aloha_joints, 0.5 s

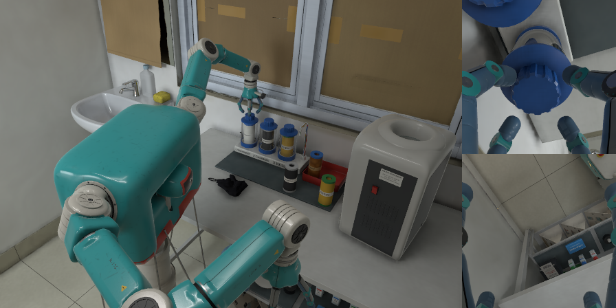R joints 75 52 -49 96 89 -108 -32, 478 -233 321, 0 0 -100, 0 100 0, 126, tips 0 -73 123, 72 0 123, 0 72 123, -72 0 123. L joints 61 125 -111 72 -46 61 -135, 112 795 229, 1 0 -100, 21 -98 0, 54, tips 0 34 123, 33 0 123, 0 -33 123, -33 0 123. Torso joints 471. Base. Camera 549 -751 1020, -27 79 -54, 95 33 0
[1.063, 2.176, -1.931, 1.260, -0.807, 1.066, -2.349, 0.43, 0.000, 0.034, 0.123, 0.033, 0.000, 0.123, 0.000, -0.033, 0.123, -0.033, 0.000, 0.123, 1.303, 0.916, -0.850, 1.680, 1.556, -1.888, -0.565, 1.00, 0.000, -0.073, 0.123, 0.072, 0.000, 0.123, 0.000, 0.072, 0.123, -0.072, 0.000, 0.123, 0.471, 0.000, 0.000, 0.000]

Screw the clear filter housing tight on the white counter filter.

[0.995, 2.400, -1.651, 1.709, -1.012, 1.101, -2.004, 0.63, 0.000, 0.046, 0.123, 0.046, 0.000, 0.123, 0.000, -0.047, 0.123, -0.047, 0.000, 0.123, 1.304, 0.916, -0.849, 1.680, 1.557, -1.889, -0.565, 1.00, 0.000, -0.073, 0.123, 0.072, 0.000, 0.123, 0.000, 0.072, 0.123, -0.072, 0.000, 0.123, 0.470, 0.000, 0.000, 0.000]
